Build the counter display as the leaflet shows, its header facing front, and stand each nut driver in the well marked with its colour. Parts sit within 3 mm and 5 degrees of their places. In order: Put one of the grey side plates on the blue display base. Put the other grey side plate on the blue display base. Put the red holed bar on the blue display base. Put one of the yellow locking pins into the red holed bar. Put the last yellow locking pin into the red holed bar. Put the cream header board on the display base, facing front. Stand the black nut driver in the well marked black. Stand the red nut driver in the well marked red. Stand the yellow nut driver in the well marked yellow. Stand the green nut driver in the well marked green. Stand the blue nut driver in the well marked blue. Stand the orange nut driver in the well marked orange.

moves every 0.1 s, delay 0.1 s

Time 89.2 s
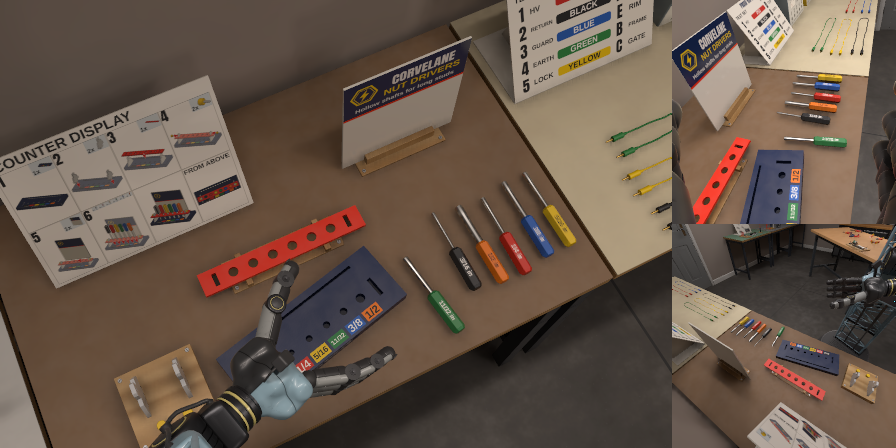C567 R501775329563527572570519431152t500408676i530590678m500590678r470590678e483654231

hold
B501500496
B504500484
B508500468
R502501501 B512499454
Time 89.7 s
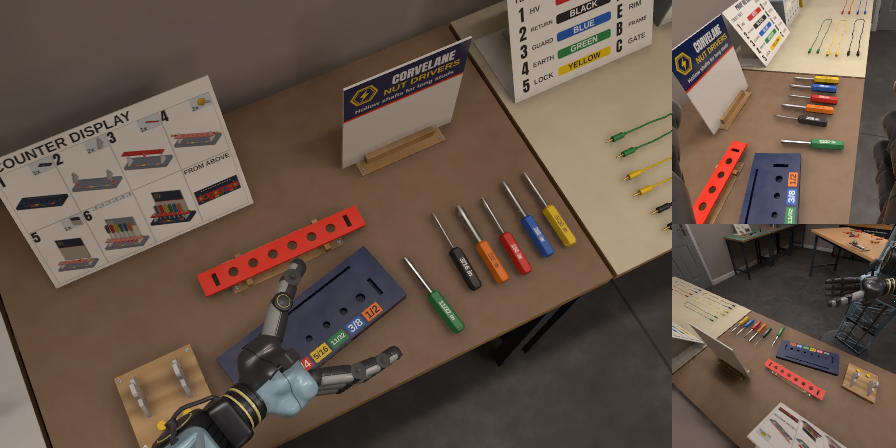C567 R505775330566527571568519429152t500408676i530590678m500590678r470590678e484654232

B516499442
R502500500 B518499435
B518499431
B518499431
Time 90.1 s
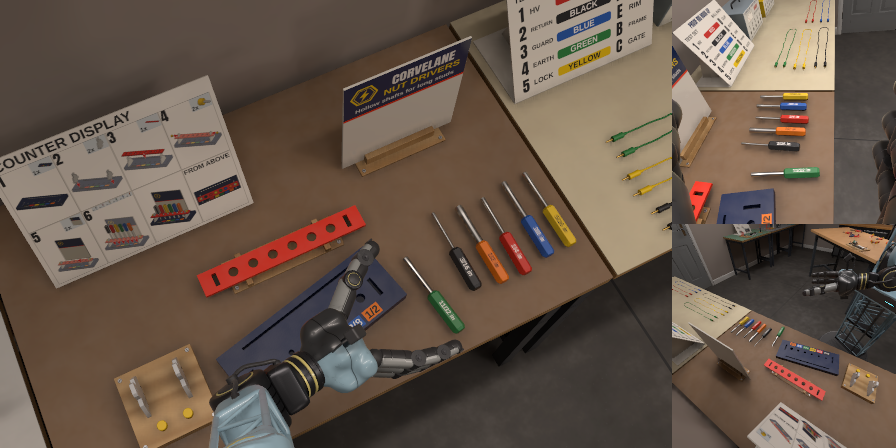C567 R531775335576527559555519419152t500408676i530590678m500590678r470590678e492654242

B517499436
B515499445
B511499458
B507500473
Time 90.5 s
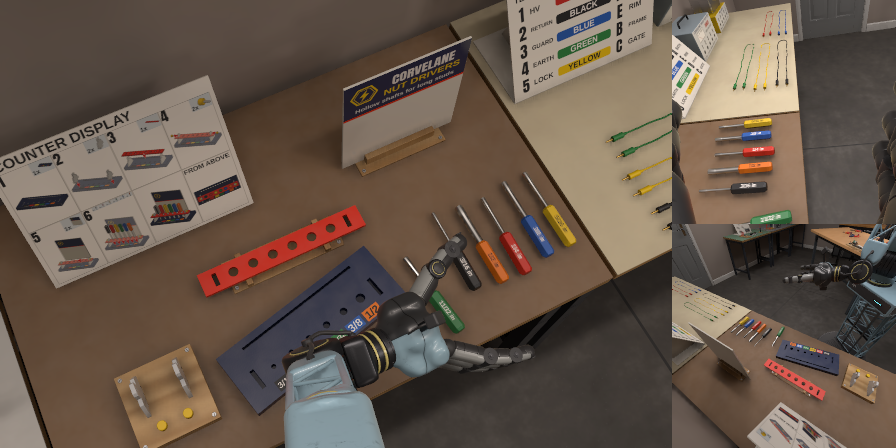C567 R558775336585527545541519411152t500408676i530590678m500590678r470590678e504654250

hold
R498499500
hold
R499500500
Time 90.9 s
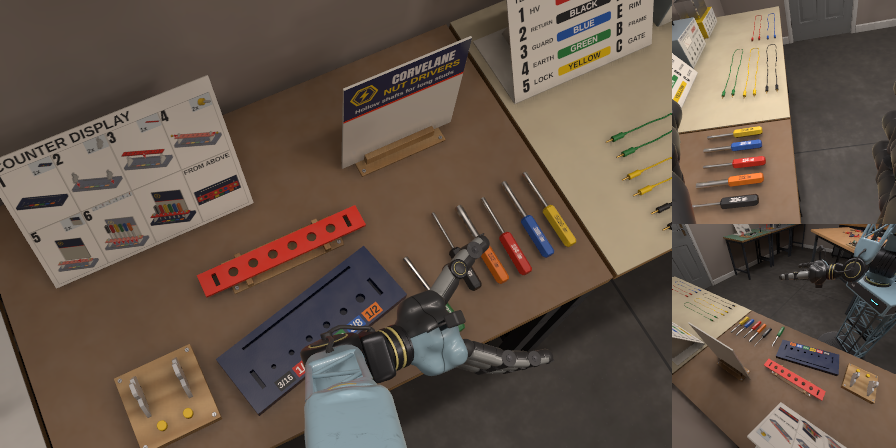C567 R563775335587527542538519409152t500408676i530590678m500590678r470590678e508654252

hold
hold
hold
R498497501497497503500t500503500i500497500m500497500r500497500
R492495502494493507500t500507500i500493500m500493500r500493500
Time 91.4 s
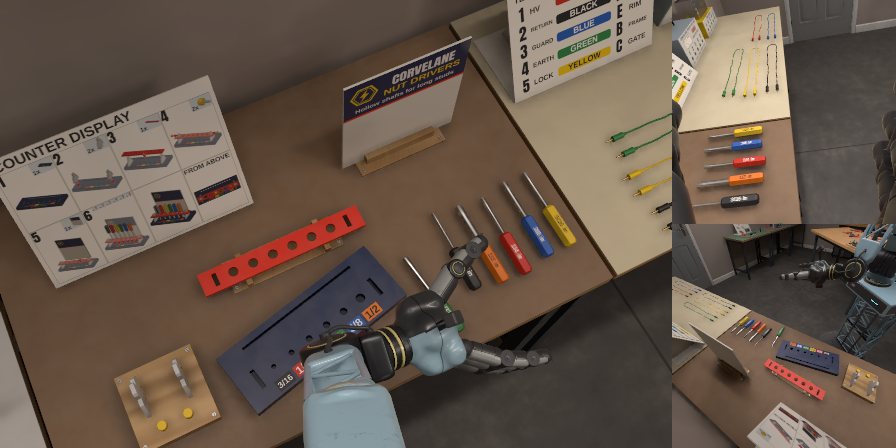C567 R563775335587527542538519409152t500408676i530590678m500590678r470590678e508654252

R479498503491489511500t500510500i500490500m500490500r500490500
R464506505488486513500t500510499i500490499m500490499r500490499
R453513508487484513500t500509499i500490499m500490499r500490499
R448516507488484511500t500507500i500490500m500490500r500490500
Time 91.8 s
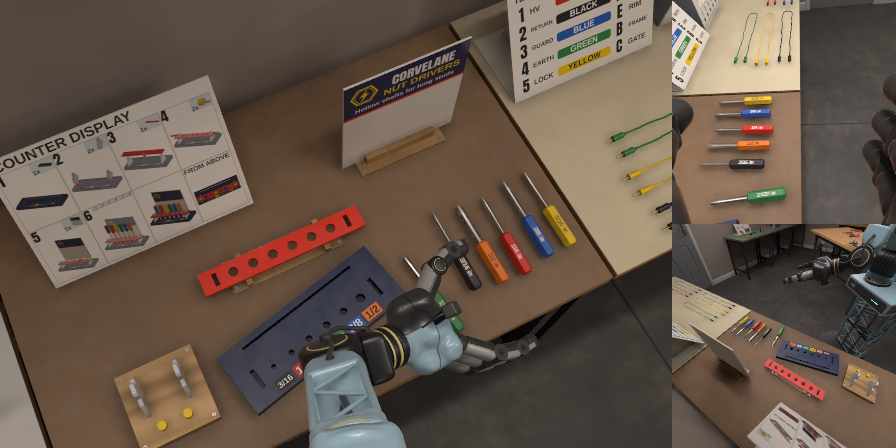C567 R554776337576543549548514413138t500418676i530579678m500579678r470579678e510649240

R447518505490485509500t500507500i500490500m500490500r500490500
R446519504491485507500t500507500i500489500m500489500r500489500
R446520503491484506500t500507500i500489500m500489500r500489500
R447521501491484506500t500508499i500489500m500489500r500489500
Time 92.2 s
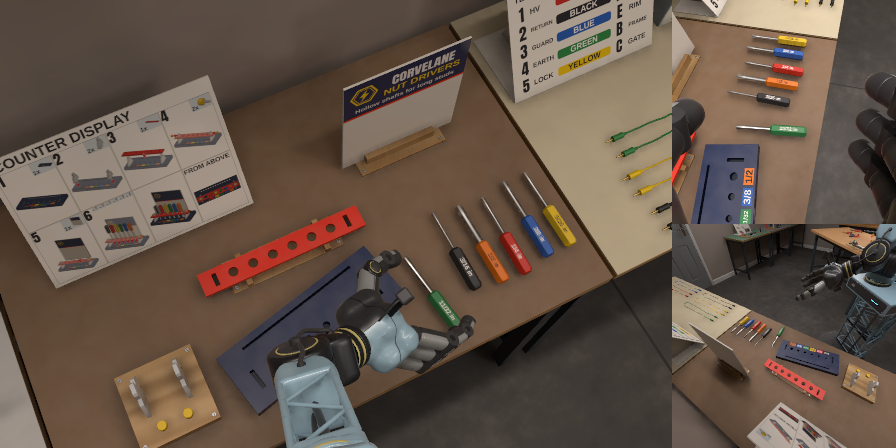C567 R532783339559559555564508423117t500426676i530566678m500566678r470566678e509648235

R447521499492484505500t500508499i500489500m500489500r500489500
R447521498492483504500t500509499i500489500m500489500r500489500
R447521497492483504500t500509500i500488500m500488500r500488500
R447521496492483503500t500510500i500488500m500488500r500488500
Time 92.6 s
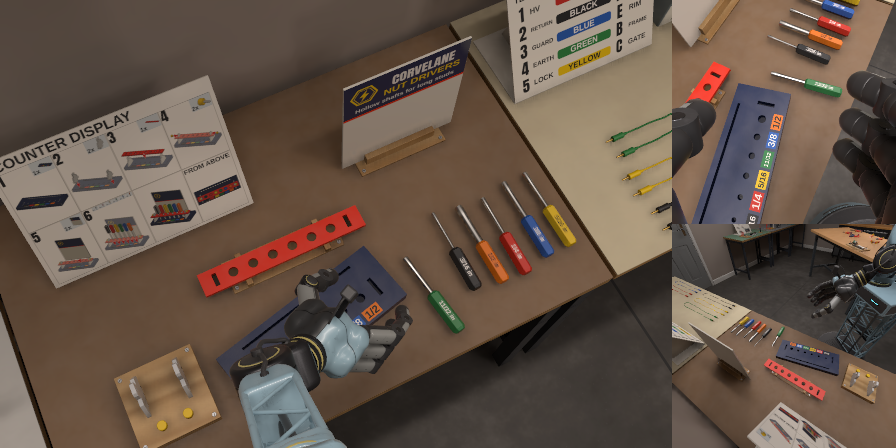C567 R510792339542569559579504439094t500435676i530553678m500553678r470553678e506649237

R447521495493482503500t500511500i500488500m500488500r500488500
R447521493493481502500t500510500i500489500m500489500r500489500
R448521492493481502500t500510500i500489500m500489500r500489500
R448521491494480502500t500511500i500488500m500488500r500488500
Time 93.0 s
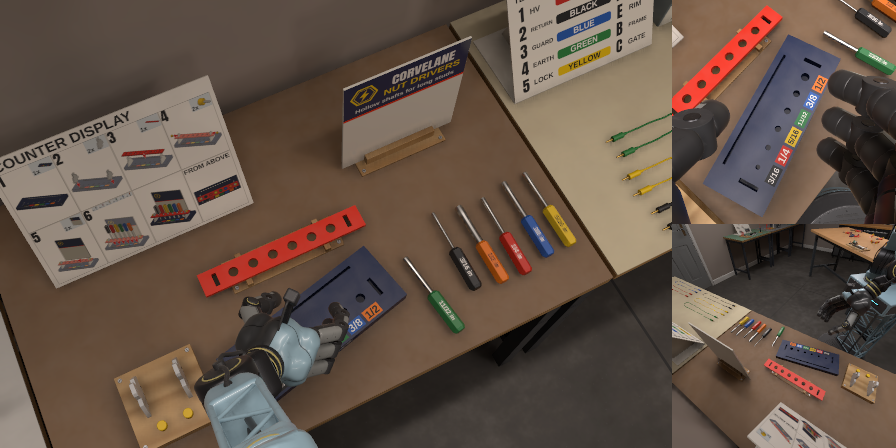C567 R488801337525576560592501460069t500447676i530539678m500539678r470539678e502650242

R448521490494479501500t500512500i500490500m500490500r500494500
R448521489494479501500t500512500i500495500m500495500r500495500
R449521489494478501500t500512500i500497500m500497500r500496500
R449522488494477501500t500512500
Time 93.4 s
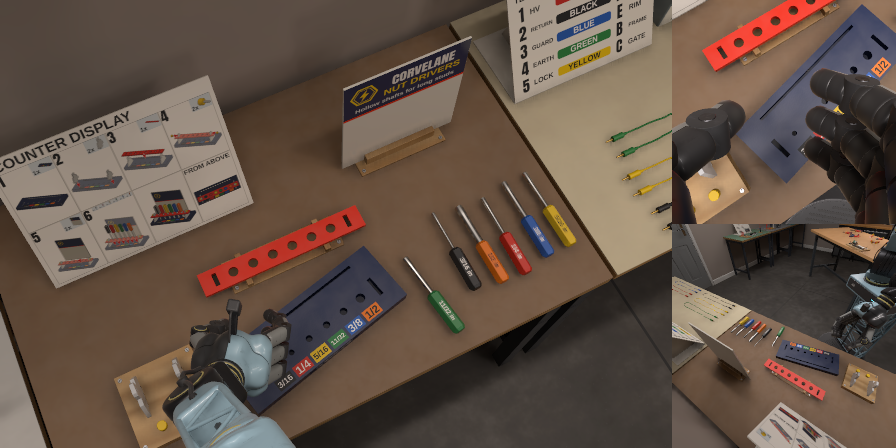C567 R466809332508581558599499487045t500459676i530527678m500527678r470529678e498653247

R451523486494475500500t500502500i500498500m500498500r500498500
R453523485494474500500t500508498i500495499m500495499r500494499
R460521487495475500500t500502500i500500501m500500501r500499500
R469520490495477500500t500501500i500501500m500501500
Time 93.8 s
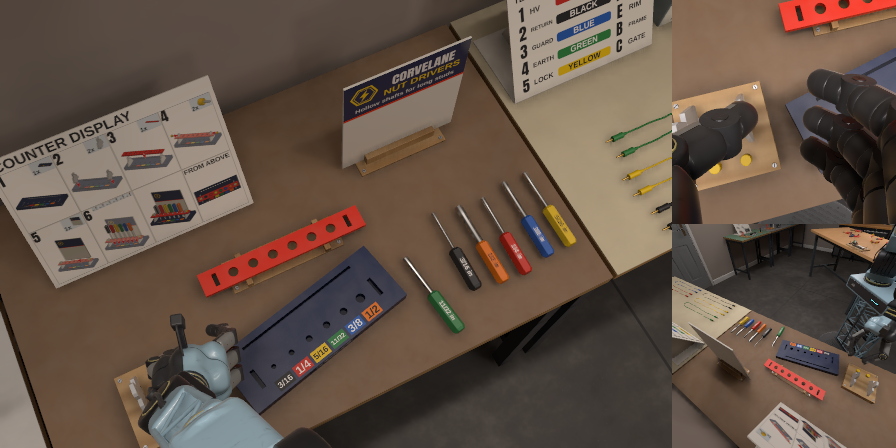C567 R445819326490586550598499521034t500468676i530524678m500524678r470525678e493657255

R482518494497483500500t500507498i500497499m500497499r500498499
R493516498498490500500t500502501i500501500m500501500r500502501
R498510500r500502500
Rt500499501
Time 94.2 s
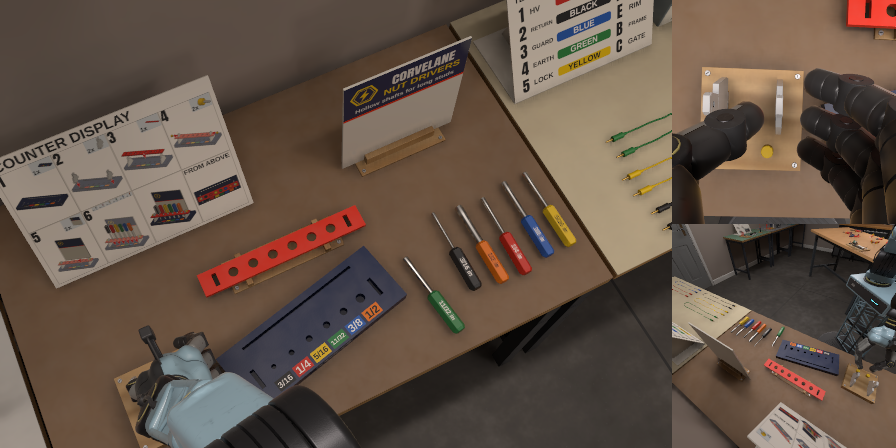C567 R436827323480588542590499544027t500473675i530523678m500523678r470523677e492661264

Rr500501500
R501500500500499500500
R501500500
hold
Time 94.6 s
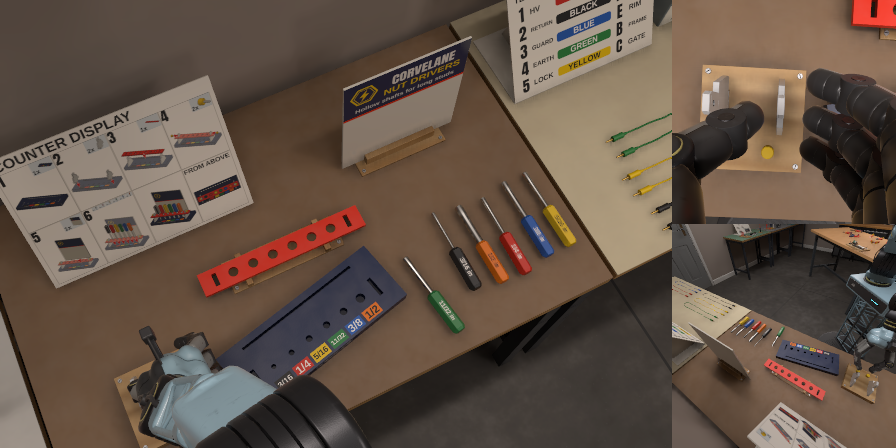C567 R436828323479588542589500545030t500472676i530525678m500525678r470525678e492662266

R500502500t500501500i500498500m500498500r500499500
R499512501t500505500i500495500m500495500r500495500
R498524501500501500500
R497536502r500496500
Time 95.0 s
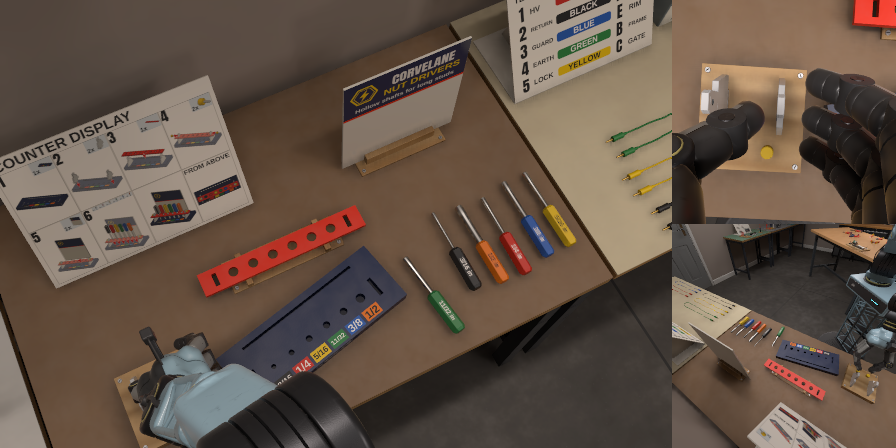C567 R436829323479588542589500546027t500473676i530523678m500523678r470524678e492663268

R497542501t500505498i500497499m500497499r500498499
R499541501500500501500t500501500i500499500m500499500r500499500
R500537500t500503500i500498500m500498500r500499500
R500529499t500506498i500496499m500496499r500497499
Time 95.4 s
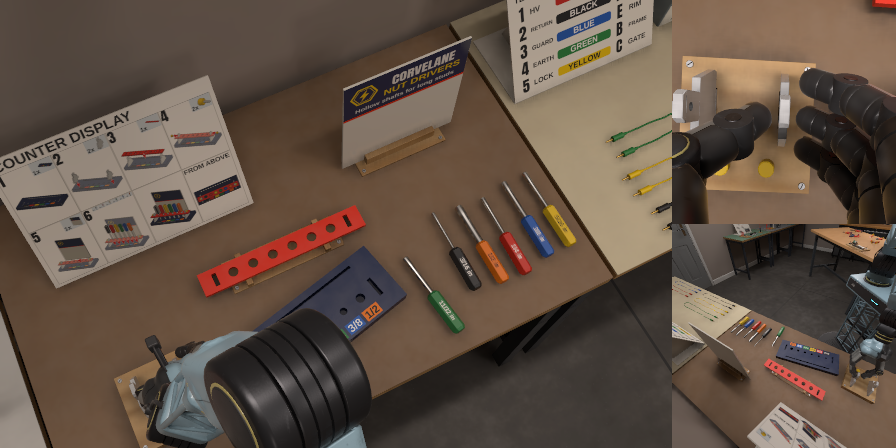C567 R435845324479589542589500545018t500478675i530519678m500519678r470520677e491676286

R500521499t500500501i500501500m500501500r500500501
R500511500t500498501
R501504500r500501501
Rr500503501
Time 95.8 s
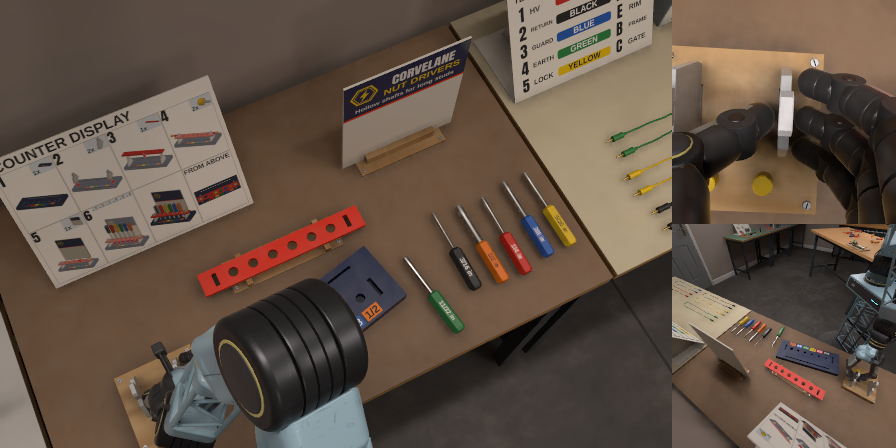C567 R435854324479588542589500545016t500480675i530519678m500519678r470518677e491685294

hold
Rt500502500i500499500m500499500r500501501
Rt500505500i500496500m500496500r500498501
hold
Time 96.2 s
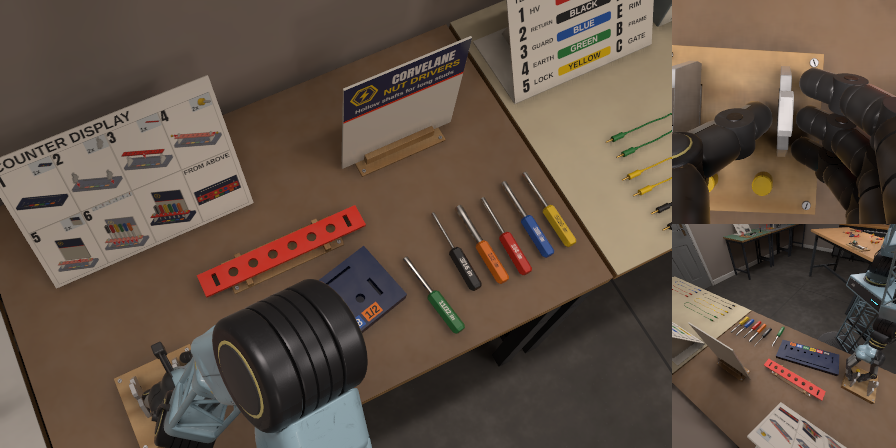C567 R435854324479588542589500545017t500479676i530520678m500520678r470518677e490685294

Rt500505500i500496500m500495500
Rt500505500i500495500m500495500r500498501
Rt500505500m500495500r500498501
Rt500505500i500495500m500495500r500497501
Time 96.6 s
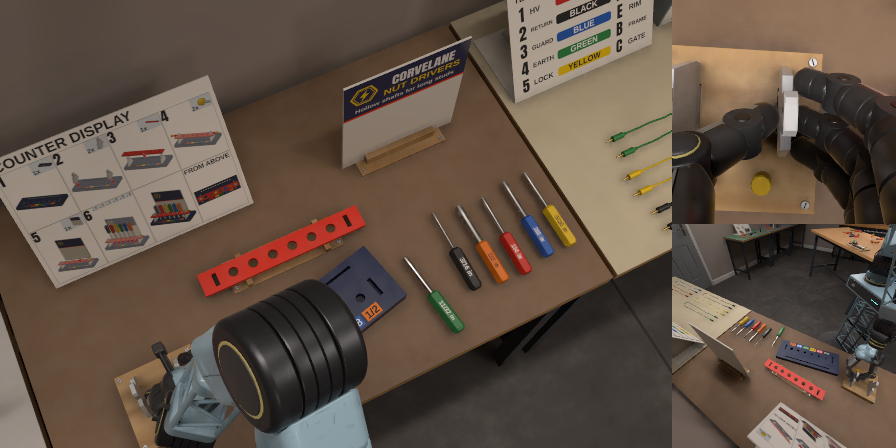C567 R435854324479588542589500545006t500485676i530514678m500514678r470516677e490685294

Rt500499500i500499500m500501500
Ri500501500m500501500r500496501
hold
Rr500496500
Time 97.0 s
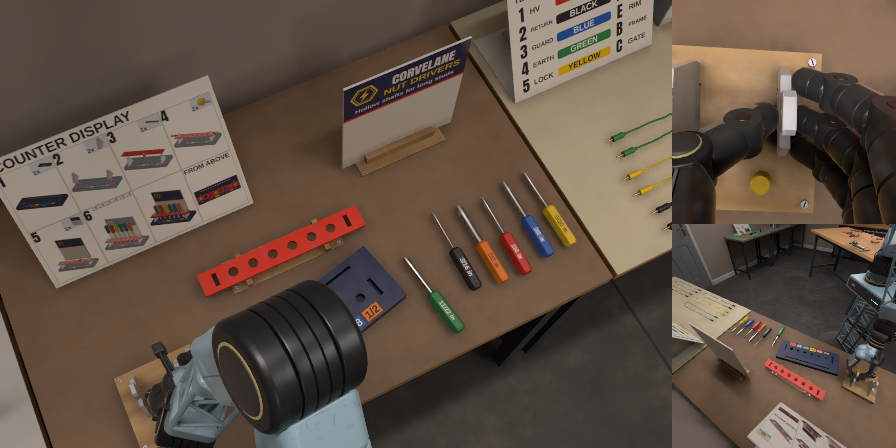C567 R436854324479588542589499545007t500484676i530514678m500514679r470516678e490684294

Rr500495500
hold
Ri500499500
Rr500495500
Rr500494500
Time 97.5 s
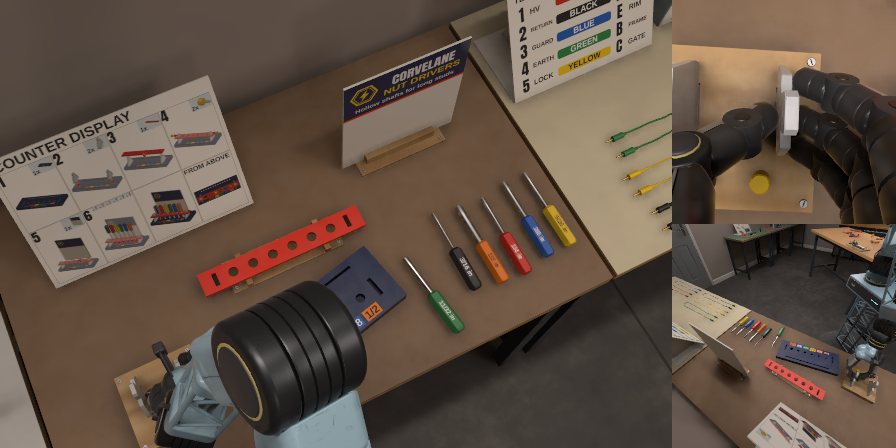C567 R436854324480589542589499545007t500484676i530514679m500514679r470514678e490684294

hold
Rr500494500
Rr500494500
Rt500505498i500497499m500497499r500497499
Rt500513494i500492497m500493497r500493497
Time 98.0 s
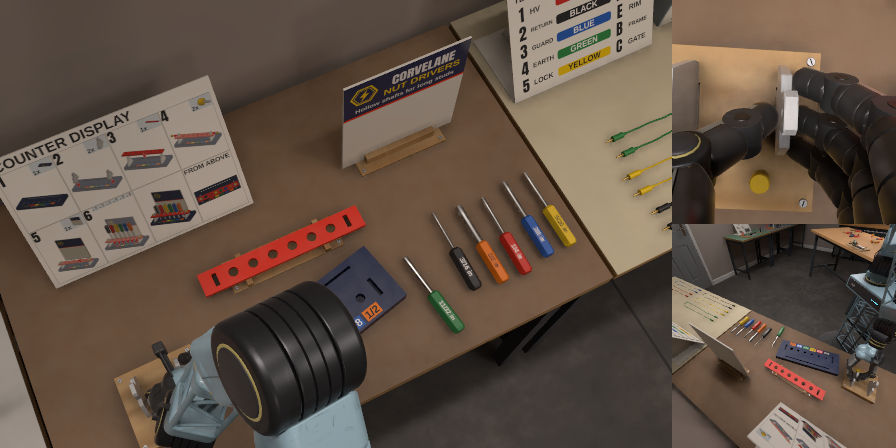C567 R436854324480589542589499545008t500483676i530514679m500514679r470512679e490684294

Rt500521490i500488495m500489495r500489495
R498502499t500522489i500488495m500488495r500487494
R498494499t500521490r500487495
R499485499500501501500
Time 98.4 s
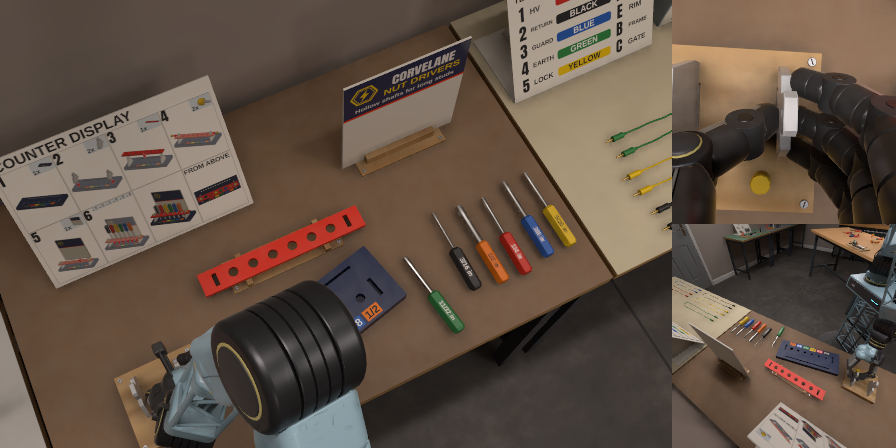C567 R435854324480589542589499545003t500486675i530512678m500512677r470512677e490684294

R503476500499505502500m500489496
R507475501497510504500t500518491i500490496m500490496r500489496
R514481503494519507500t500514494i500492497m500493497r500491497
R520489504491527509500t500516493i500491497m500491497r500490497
